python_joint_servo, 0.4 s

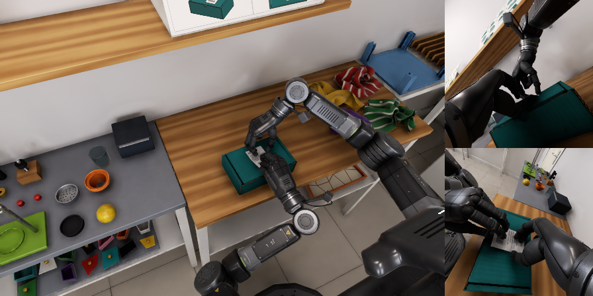R joints 87 21 -58 65 100 -88 -30, 561 -57 83, -24 5 -97, 22 97 0, 26, tips 15 26 124, 24 68 125, 7 66 124, -10 40 66, -22 39 60. L joints 50 7 -71 116 -49 -89 63, 510 -42 96, 86 3 -50, -50 -1 -86, 10, tips 16 -30 124, 23 -56 124, 6 -55 125, -10 -43 56, -22 -42 51. Torso joints 203. Base. Camera 135 305 833, 53 -27 -81, -44 -90 1
right.servo_j([1.522, 0.374, -1.006, 1.136, 1.750, -1.534, -0.525])
right.gripper.move(0.026)
right.move_thumb(0.015, 0.026, 0.124)
right.move_index(0.024, 0.068, 0.125)
right.move_middle(0.007, 0.066, 0.124)
right.move_ring(-0.010, 0.040, 0.066)
right.move_little(-0.022, 0.039, 0.060)
left.servo_j([0.879, 0.115, -1.231, 2.024, -0.853, -1.554, 1.099])
left.gripper.move(0.010)
left.move_thumb(0.016, -0.030, 0.124)
left.move_index(0.023, -0.056, 0.124)
left.move_middle(0.006, -0.055, 0.125)
left.move_ring(-0.010, -0.043, 0.056)
left.move_little(-0.022, -0.042, 0.051)
torso.move(0.203)
base.move(0.000, 0.000, 0.000)

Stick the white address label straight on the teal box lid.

right.servo_j([1.515, 0.375, -1.015, 1.135, 1.742, -1.537, -0.524])
right.gripper.move(0.032)
right.move_thumb(0.015, 0.025, 0.124)
right.move_middle(0.006, 0.078, 0.129)
right.move_ring(-0.010, 0.040, 0.065)
right.move_little(-0.021, 0.039, 0.059)
left.servo_j([0.872, 0.111, -1.238, 2.047, -0.864, -1.571, 1.085])
left.gripper.move(0.009)
left.move_thumb(0.016, -0.032, 0.123)
left.move_little(-0.021, -0.041, 0.051)
